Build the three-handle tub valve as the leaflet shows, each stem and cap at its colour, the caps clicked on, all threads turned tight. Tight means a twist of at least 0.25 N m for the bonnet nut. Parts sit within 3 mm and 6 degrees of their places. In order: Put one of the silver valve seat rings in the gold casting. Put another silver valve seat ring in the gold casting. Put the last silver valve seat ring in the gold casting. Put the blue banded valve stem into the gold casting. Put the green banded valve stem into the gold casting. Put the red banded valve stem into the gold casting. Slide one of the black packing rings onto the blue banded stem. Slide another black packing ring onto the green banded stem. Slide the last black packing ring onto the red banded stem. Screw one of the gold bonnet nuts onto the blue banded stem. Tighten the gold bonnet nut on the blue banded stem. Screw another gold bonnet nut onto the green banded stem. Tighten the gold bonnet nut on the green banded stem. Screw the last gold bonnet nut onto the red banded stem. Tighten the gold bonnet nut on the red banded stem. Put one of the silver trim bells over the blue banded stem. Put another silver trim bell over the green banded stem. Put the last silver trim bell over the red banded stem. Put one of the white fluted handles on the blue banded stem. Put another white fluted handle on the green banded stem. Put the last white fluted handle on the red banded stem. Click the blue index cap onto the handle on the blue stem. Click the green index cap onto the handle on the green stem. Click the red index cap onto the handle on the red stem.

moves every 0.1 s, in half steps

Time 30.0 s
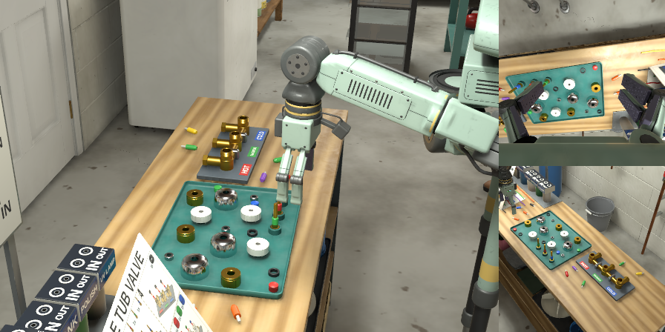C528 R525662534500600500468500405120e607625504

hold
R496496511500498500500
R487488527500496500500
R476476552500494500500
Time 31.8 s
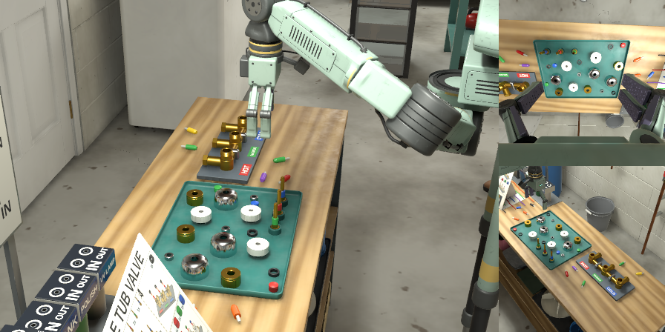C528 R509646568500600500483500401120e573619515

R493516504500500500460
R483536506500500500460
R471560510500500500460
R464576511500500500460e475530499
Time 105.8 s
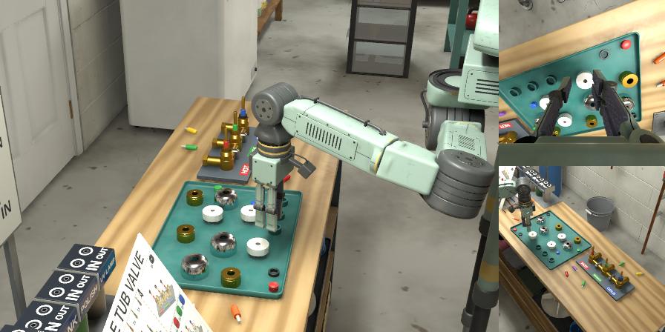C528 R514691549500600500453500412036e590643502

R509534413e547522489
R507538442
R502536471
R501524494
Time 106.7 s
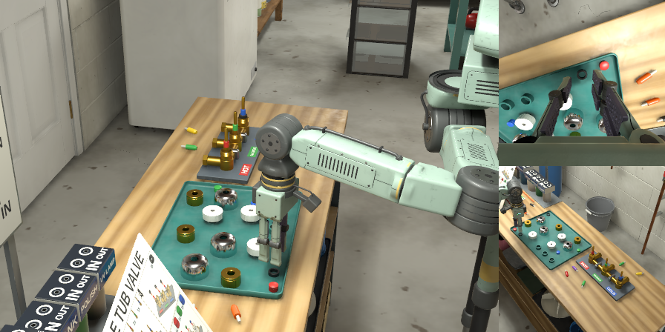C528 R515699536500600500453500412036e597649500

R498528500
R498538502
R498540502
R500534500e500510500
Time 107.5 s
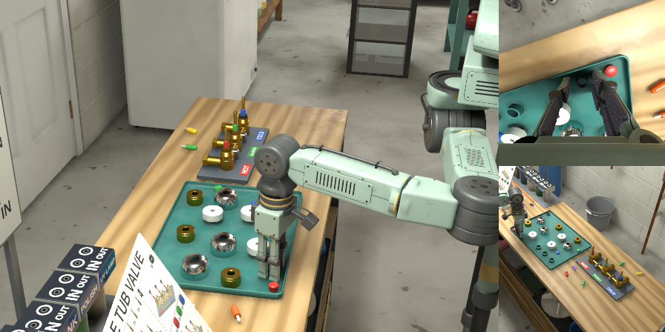C528 R515710536500600500453500412036e597653499

R500500500500500500482
hold
hold
hold
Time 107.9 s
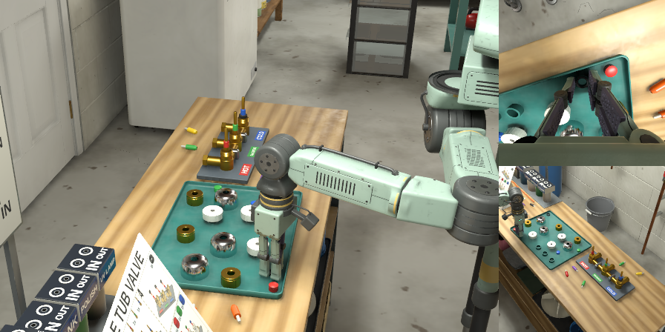C528 R515710536500600500453500412021e597653499

hold
hold
hold
R500500500500500500496
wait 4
R500476500
R500452502
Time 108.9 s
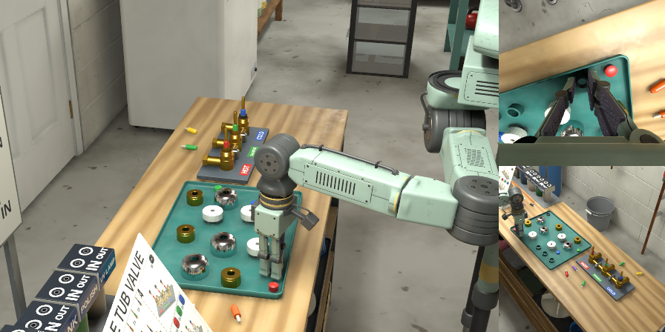C528 R515709536500600500453500412021e597653499

R498428511
R495420527e483458506
R490434559e460456512
R485452589e444464515
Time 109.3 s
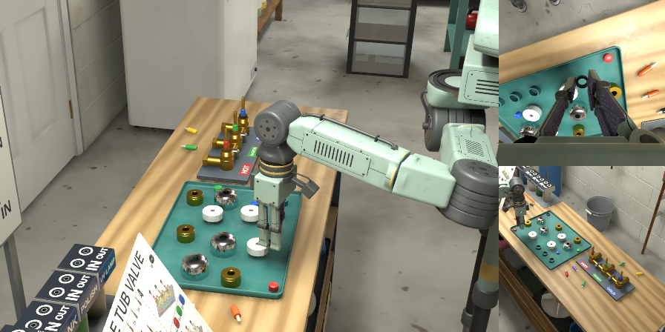C528 R514694540500600499453499412021e593645501

R483466606e431468522
R481468610502500500500e426470527
R482468612e425472532
R481470608e422474538
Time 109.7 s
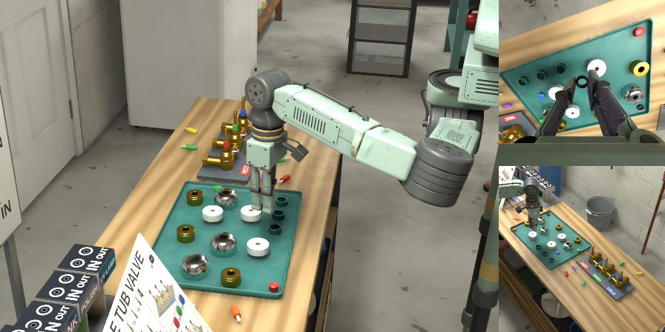C528 R511687562500600499453499412021e578638506

R482470612e420468547
R481470610e421468553
R481470610e424472556
R481470610e425470564
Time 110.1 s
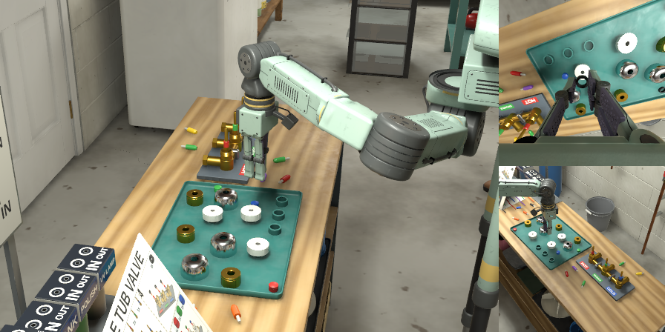C528 R507681585500600499453500412020e561631517

R481474610e428472570
R482478614e430474575
R480484614e433478581
R480488612e437484584
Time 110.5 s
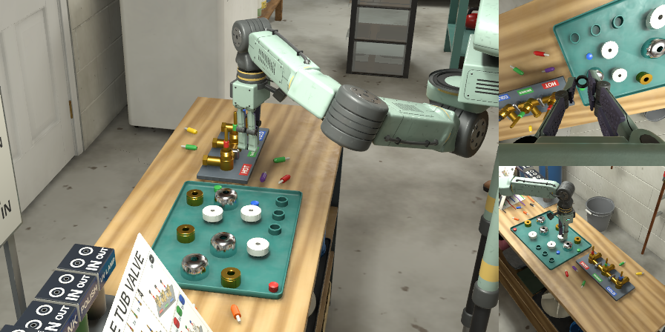C528 R502675611500600499453500412020e546625533

R480494614e441488590
R482498614e447490592
R482500612e452494595
R480502614e457498599
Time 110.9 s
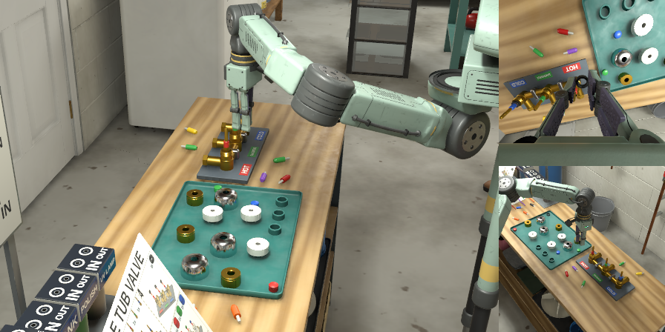C528 R499674636501600499453500412020e534623554

R480502612e461502602
R479502610e470504602
R482502604e477506599
R483502595e484506591
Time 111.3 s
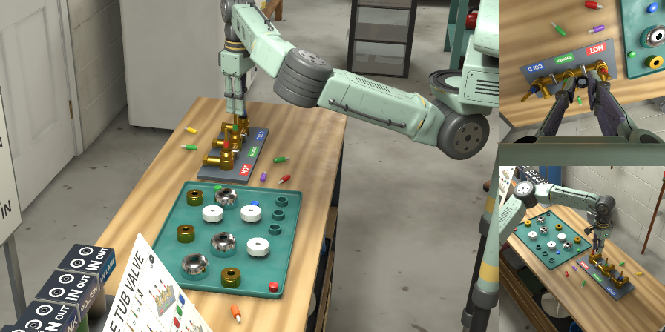C528 R495674659501600499453500412020e527624576

R487508568
R492512540
R495510515
hold
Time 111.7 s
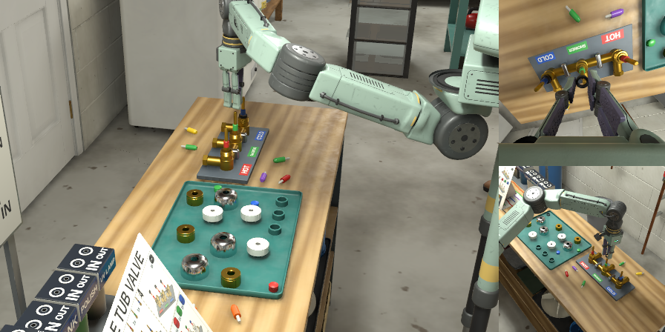C528 R493676669500600500453500412020e525626586

hold
hold
hold
R500520500
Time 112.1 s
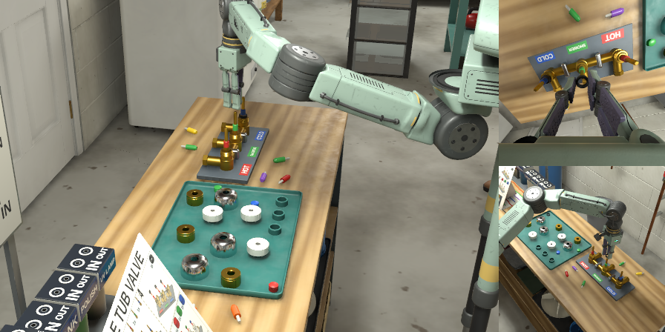C528 R493676669500600500453500412020e525626585

R502538500
R502552500
R500554500e493520495
R500554500e495518495
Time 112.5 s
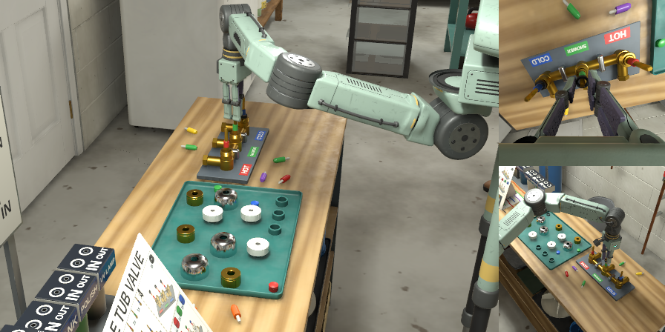C528 R493684669500600500453500412020e524630584

R500546500
R500536500
R500524500
R500514500
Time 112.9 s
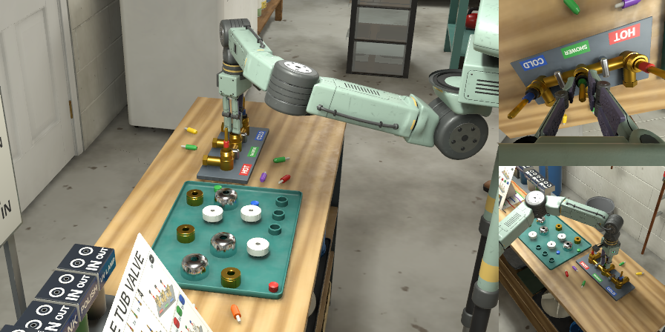C528 R493694669500600500453500412020e523634584

hold
hold
R500500500500500500510
hold
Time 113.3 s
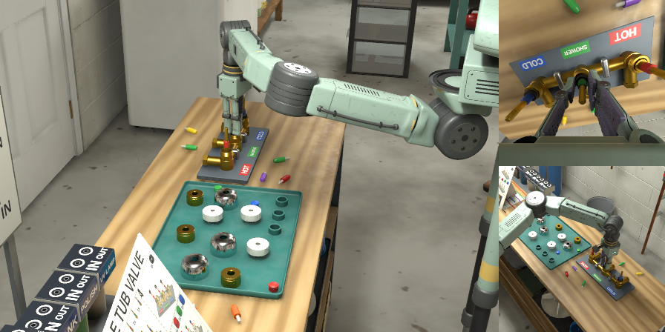C528 R493694669500600500453500412023e523634584

hold
hold
hold
hold
R500478500
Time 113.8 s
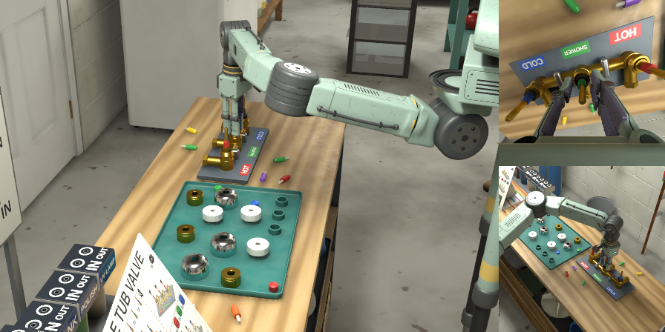C528 R493694669500600500453500412031e523634584

R500454500
R500424500e510462508
R500412498500498500500e514454507
R495416485500486500500e515458495
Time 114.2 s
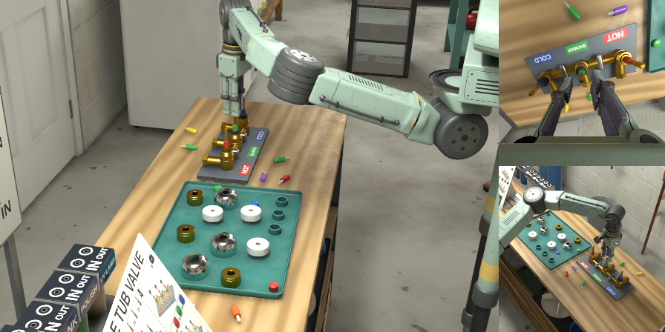C528 R493678669500600500454500411031e525627584

R491440465500476500500e512470479
R481468438500468500500e511478455
R477488419500464500500e514486436
R475500409500462498500e514492430
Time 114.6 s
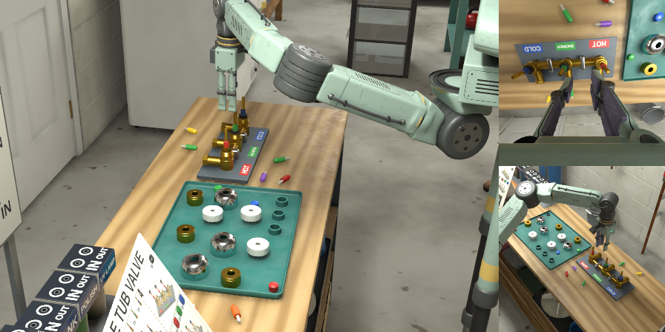C528 R489672655500600500477500403031e528622576

R475502407500462498500e517494431
R475500409498464500500e519494435
R475502409498464500500e522494438
R474502411500464500500e516512440
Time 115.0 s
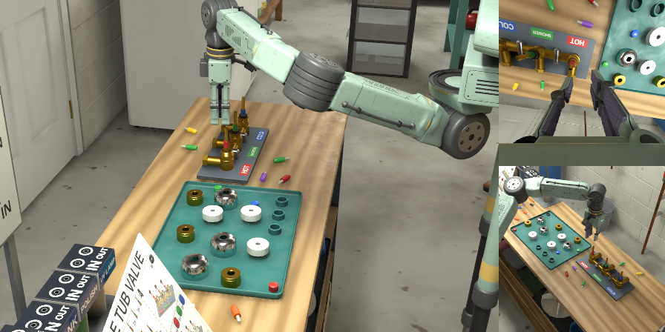C528 R484673636500600500503500400031e532621562

R474504411500464500500e512526440
R473506409500462498500
R476508411500464498500
R475512409498462500500
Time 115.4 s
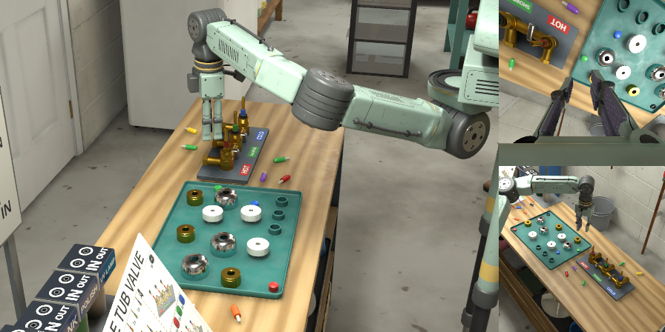C528 R479674617500600500530500405031e535625549

R476516411498464500500e525502454
R475518409500464500500e526500456
R476518413500464500500e525504460
R476522411500462500500e523508463
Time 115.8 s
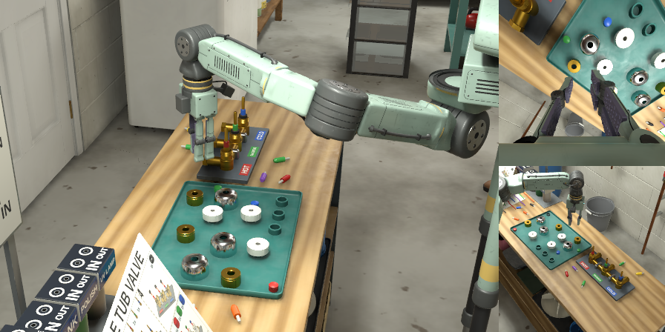C528 R474678598500600500554500416031e540626540

R474522411500464500500e521512465
R476522411500464500500e520512467
R477522415498464500500e517508474
R476522413498462500500e516508476
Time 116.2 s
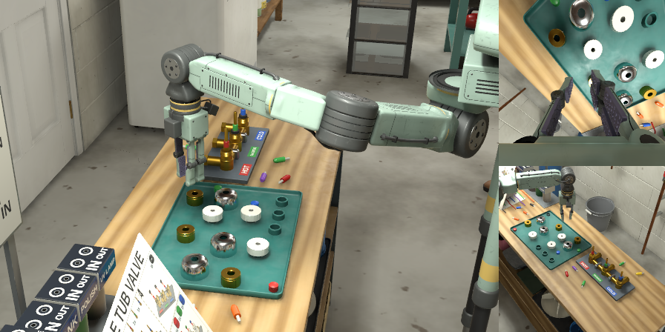C528 R468682580500600500575500433031e545628533

R476522411498462500500e514510479
R476522413500464500500e513512481
R476520413500464500500e511512483
R476522411500464500500e507514486
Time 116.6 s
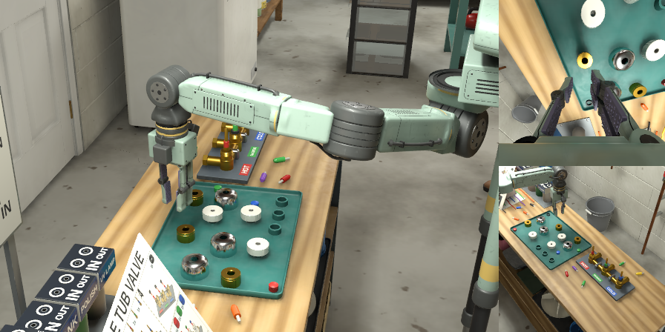C528 R463687561501600500590500456031e547631529

R474522413498464502500e504516489
R474522411498464502500e502518491
R477522415498466500500e499518496
R477528415500474500500e496522499
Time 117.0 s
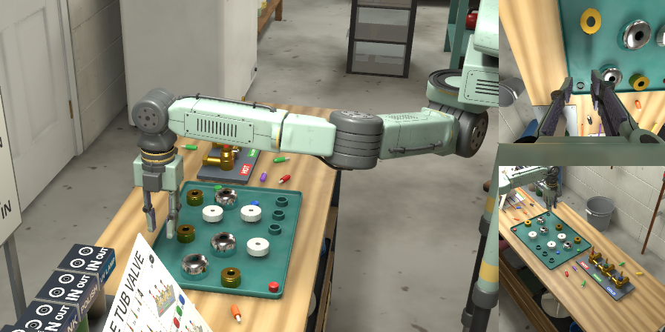C528 R459691545500600500597500477031e547635528

R479534427500488500500e492522502
R487536454498496500500
R494534479
R499522494
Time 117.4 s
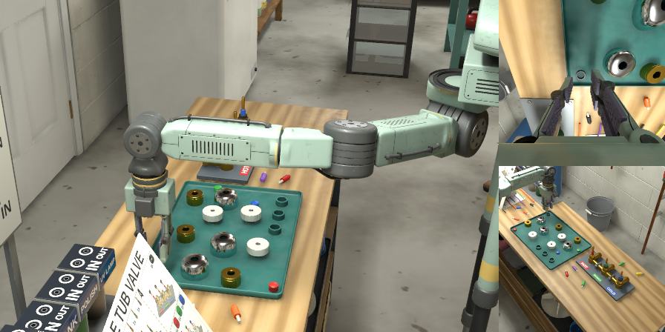C528 R456699534501600500599499483031e546639528

R500508498
hold
hold
hold
R498518500500500502496
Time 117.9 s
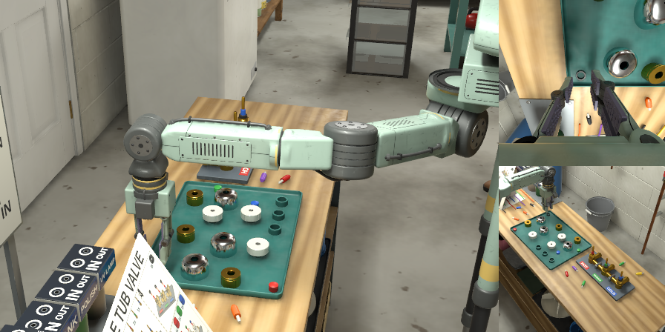C528 R456699534500600500599500483031e546640528

R496536499
R498542498
R498536500
R500528500
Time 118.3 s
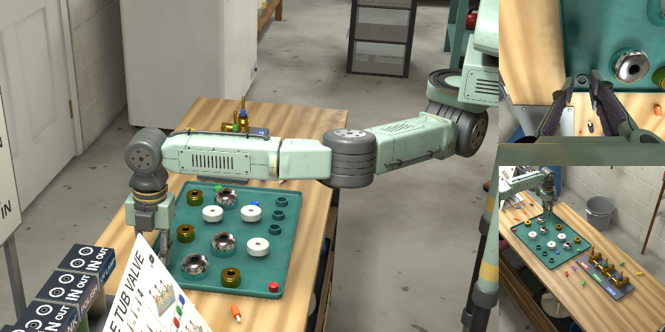C528 R455707534500600500599500483027e546644527

R500522500
R500512500
R500504500
hold
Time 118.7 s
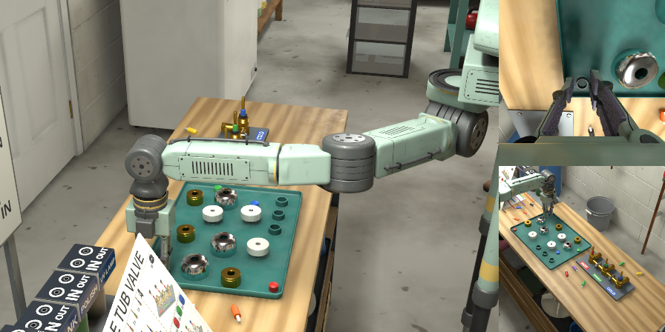C528 R455710534500600500599500483027e546646527

hold
R500500500500500500491
hold
hold
hold
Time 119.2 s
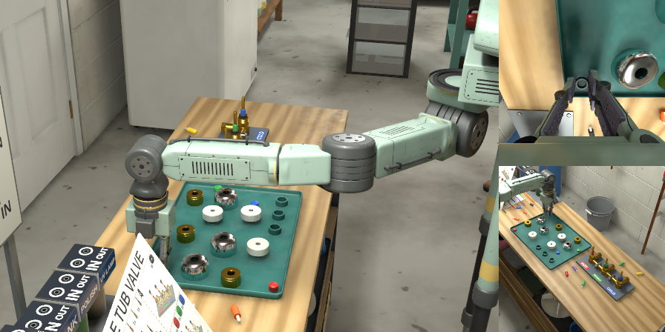C528 R455710534500600500599500483022e546646527

hold
R500500500500500500494
hold
hold
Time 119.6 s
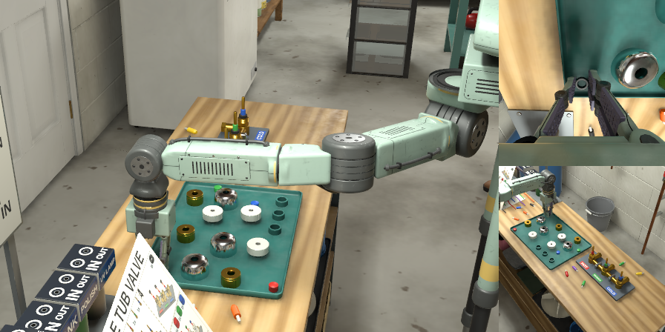C528 R455710534500600500599500483021e546646527

R500478500e497482505
R500454502
R504430509
R509422523
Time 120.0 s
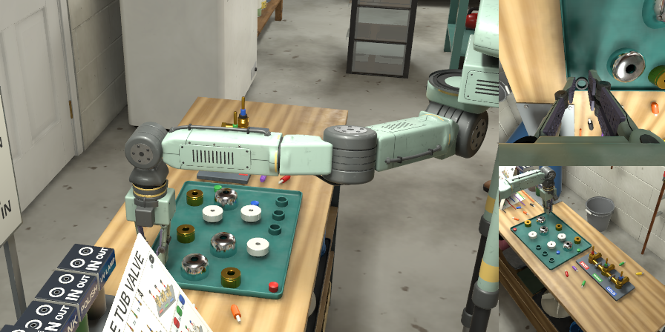C528 R456702535499600500599501483021e546641527

R515432552
R523450581e507462505
R528462596e506462507
R531462602e502464510
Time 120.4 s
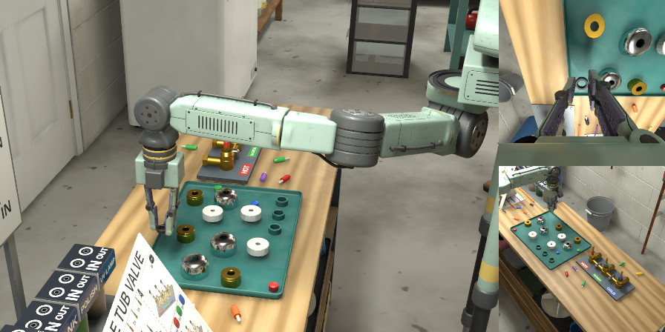C528 R460690549499600499599501483021e548633528

R531464602e498472513
R530466600502500498500e495478515
R529466602e492478520
R529466602e491474524
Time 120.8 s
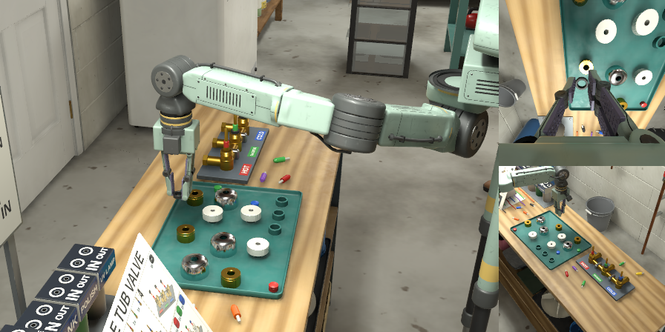C528 R466682570500600499599500483021e547627531

R529468602e488474529
R531472602e481490528
R531476604e473506530
R531482602e472504534
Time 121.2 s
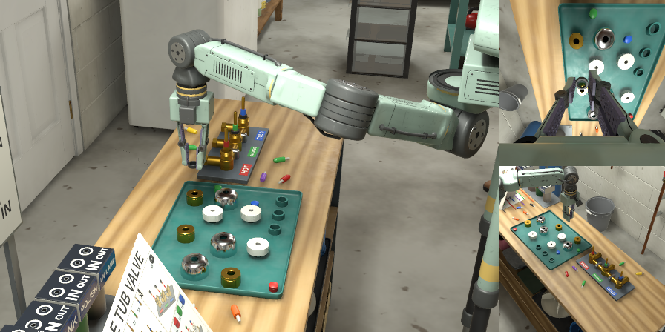C528 R472676592500600500599500483021e544625537

R530488606e473494540
R529492604e475488546
R532496606e473490550
R532500608e474492552
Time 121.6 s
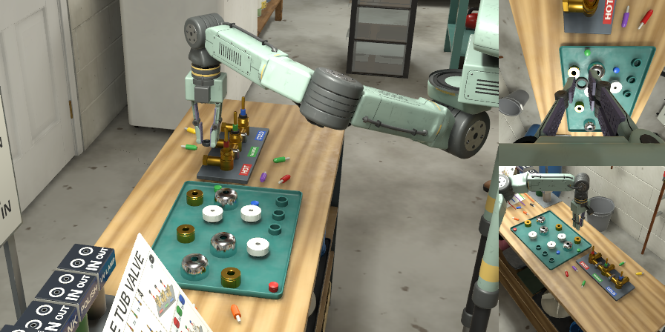C528 R478674611500600499599500483021e538623547

R531502604e475492556
R529502602e475496558
R528502598e475498560
R526502587e481498555
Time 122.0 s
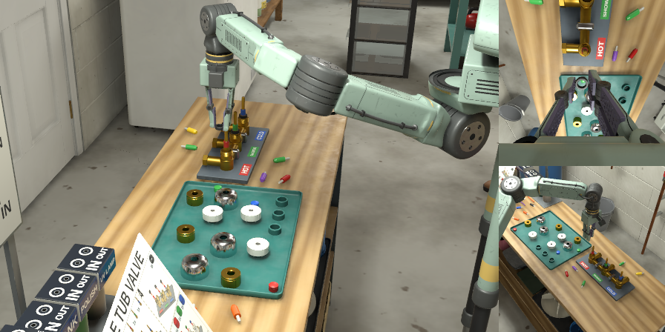C528 R485674633500600500599500483021e532621559

R518508560e487502537
R511510536e492504522
R505508515
hold
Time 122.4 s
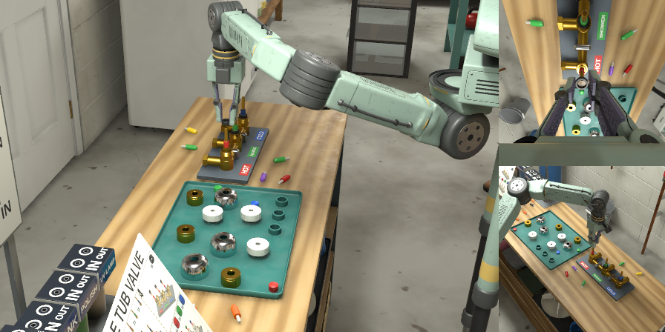C528 R488676645500600500599500483021e530622565

hold
hold
hold
R500518500
R500538500
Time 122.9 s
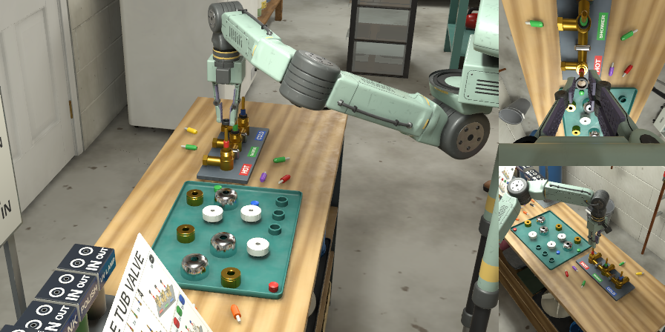C528 R488676645500600500599500483021e530622565

R498554500
R498556498
R500552500e495518495
R500544500
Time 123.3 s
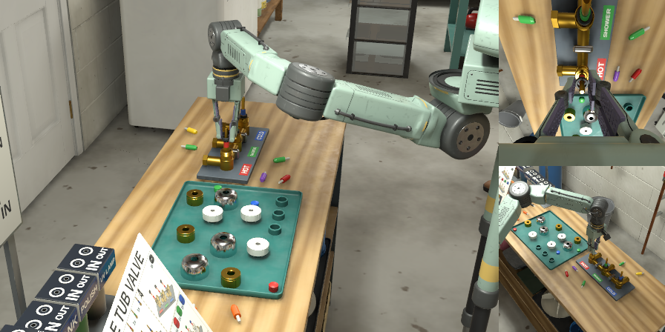C528 R488689645500600500599500483021e528628564

R500534500
R502524500
R500514500
hold
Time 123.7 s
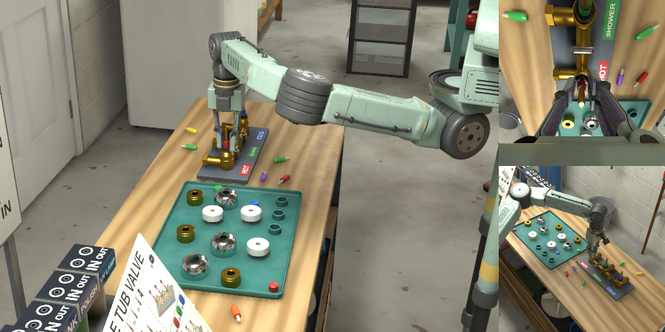C528 R488694645500600500599500483021e528630564

R500500500
hold
R500500500500500500510
R500500500500500500509
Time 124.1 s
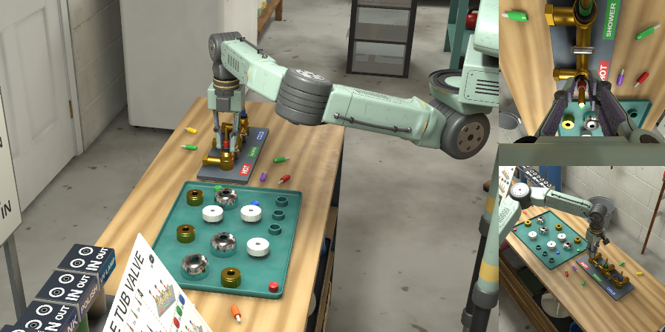C528 R488694645500600500599500483025e528630564

hold
hold
hold
hold
R500478500500500500521
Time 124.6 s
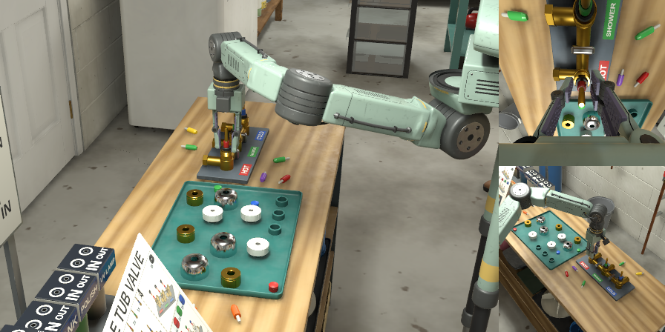C528 R488694645500600500599500483031e528630564

R500452500
R500424500e511462506
R500412498500502500500e514456507
R493418483500508500500
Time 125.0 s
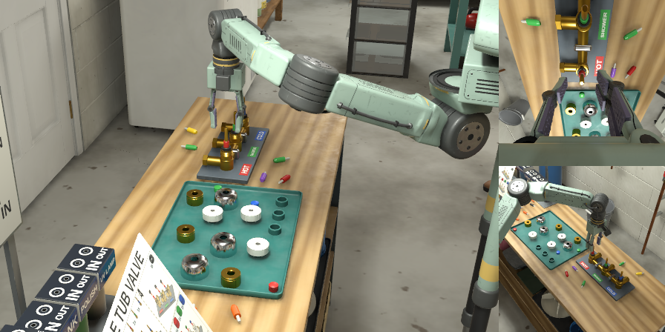C528 R488678645500600500598500482052e530623565

R485440464500518500500
R474470440500526500500
R466490423500534500500
R463502416500536500500e513514453
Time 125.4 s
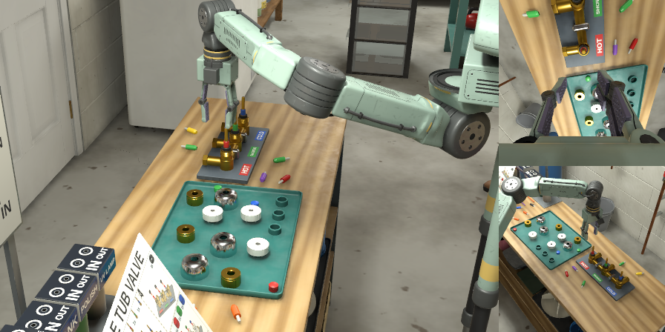C528 R483672634500600501594501466052e532623558

R462506412498538500500e515512454
R464506415498538500500e514514458
R464508415500538500500e512518461
R466516421500534500500e511522463
